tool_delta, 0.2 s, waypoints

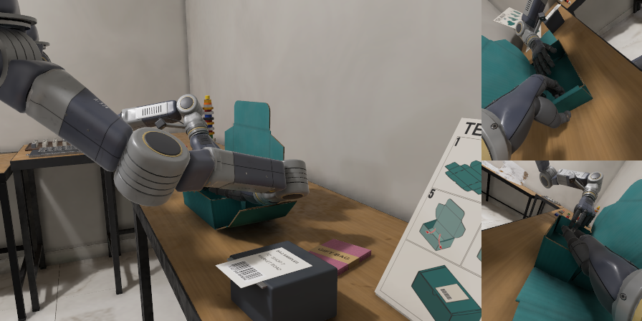R -35 328 933, -36 88 31, -35 -43 83, 29, tips 55 104 74, 26 143 97, 5 154 102, -18 145 97, -40 122 86. L -110 285 1114, 2 100 -3, -46 4 89, 29, tips 15 -25 124, 23 -69 125, 7 -69 125, -10 -40 69, -22 -39 59. Base. Camera 1095, -1 20 98, 100 3 0

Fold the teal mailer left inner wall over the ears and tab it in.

R500499502500501500501t500500500i500500500r500499501l500500500 L501502500506501500494t500494499i500501500m500502500r500500497l501500499 B500500500
